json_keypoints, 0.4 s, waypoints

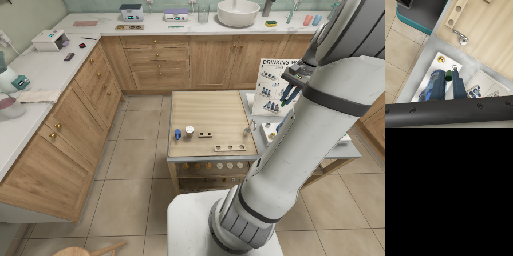R 433 -269 263, -7 13 -99, 86 52 0, 12. Base. Camera -3 143 702, 60 -6 -79, -10 -100 0
{"arm": {"points": [441.8, -283.8, 381.9, 419.7, -277.1, 263.0, 447.1, -260.6, 263.2]}, "base": [0.0, 0.0, 0.000]}

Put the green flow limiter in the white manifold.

{"arm": {"points": [419.2, -421.0, 384.2, 405.0, -404.9, 265.4, 431.9, -403.5, 265.4]}}
